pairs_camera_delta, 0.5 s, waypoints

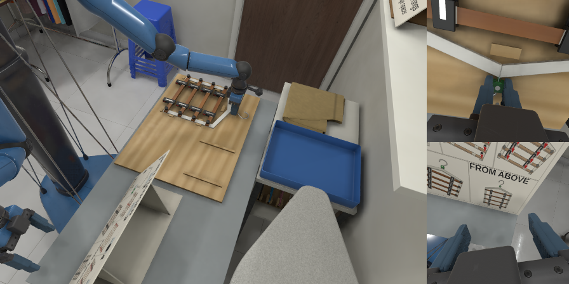R -437 265 693, 39 66 64, 7 67 -74, 94. L 98 -145 1264, -8 61 79, 34 -73 60, 17. Base. Camera 920, 8 -62 -78

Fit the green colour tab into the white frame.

R: position x=+2 y=+0 z=+1 rotation rx=+0.0 ry=-0.1 rz=+0.1 | L: position x=-1 y=+0 z=+0 rotation rx=-0.2 ry=-0.2 rz=+0.8 grip=+11 | base forward=+0 left=+0 turn_left=+0.0
